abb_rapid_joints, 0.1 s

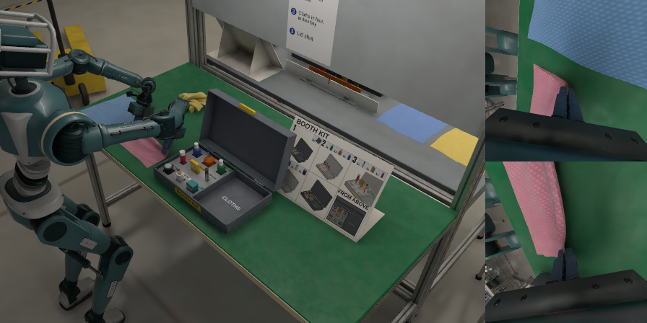R joints 80 17 -106 60 -69 90 -49, 464 -115 823, -47 1 -88, 88 0 -47, 3. L joints 84 13 -115 58 -61 86 -50, 466 104 822, -47 0 -88, 88 1 -47, 2. Torso joints 392. Base. Camera -400 -1443 2094, 54 54 -65, 71 -70 1
T_ROB_R: MoveAbsJ [80.5,16.7,-105.9,59.9,-69.0,89.9,-49.1], vmax, fine, tool0;
T_ROB_R: g_MoveTo 2.7;
T_ROB_L: MoveAbsJ [84.4,12.9,-114.7,58.0,-61.2,86.3,-50.0], vmax, fine, tool0;
T_ROB_L: g_MoveTo 2.3;
Set_torso [392.0];
Set_base [0.0,0.0,0.0];

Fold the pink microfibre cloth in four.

T_ROB_R: MoveAbsJ [80.6,16.7,-105.9,60.0,-69.0,89.9,-49.1], vmax, fine, tool0;
T_ROB_R: g_MoveTo 12.7;
T_ROB_L: MoveAbsJ [84.6,13.2,-114.7,58.5,-61.2,86.3,-49.8], vmax, fine, tool0;
T_ROB_L: g_MoveTo 17.3;
Set_base [0.1,-0.1,0.0];
